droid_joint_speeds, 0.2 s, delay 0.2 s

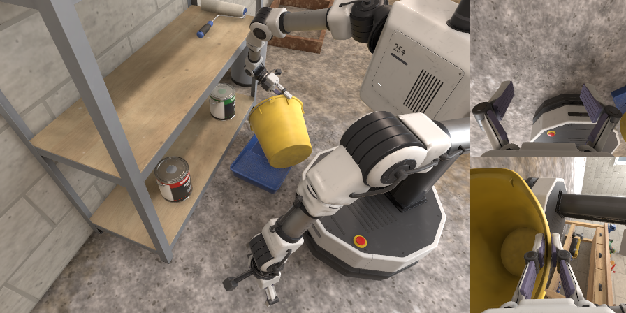R joints 63 57 62 13 -83 -112, 108 -535 389, -48 79 -38, -23 31 92, 9. L joints 103 -7 77 4 -25 3, 604 189 435, 0 0 -100, 0 -100 0, 96. Torso joints 361. Camera 771 394 1261, -25 -60 -76, -92 39 0

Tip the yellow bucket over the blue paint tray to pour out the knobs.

[-0.18, -0.22, 0.28, 0.94, 0.04, -0.39, 1.00, 0.00, 0.00, 0.00, 0.00, 0.00, 0.00, 0.00, 0.000]
